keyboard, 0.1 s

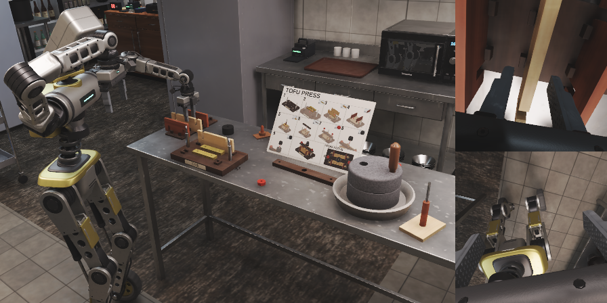R -402 500 1405, 0 100 0, -19 0 -98, 110. L -237 833 2062, 0 100 0, 63 0 78, 38. Base. Camera 1760, -3 45 89, 100 6 0

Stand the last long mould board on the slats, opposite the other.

L> d1 f5
